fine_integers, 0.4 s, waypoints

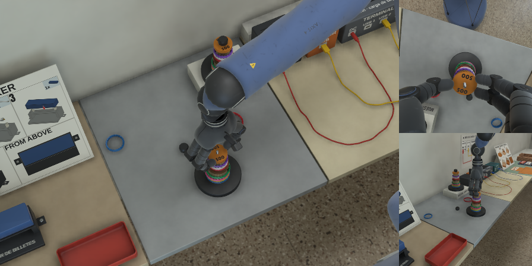R 633 46 135, -1 0 -100, 0 100 0, 40, tips 0 -34 160, 15 28 161, -15 29 161. Base. Camera 46 493 1584, 40 -27 -88, -61 -79 -3
63281,4564,13534,-63,-31277,73,4019,0,-3447,16048,1517,2784,16088,-1517,2861,16068,0,0,0

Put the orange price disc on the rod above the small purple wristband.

63393,4587,14099,1799,-31289,6,5144,0,-4054,16817,1517,3302,16081,-1517,3377,16068,1,2,-2
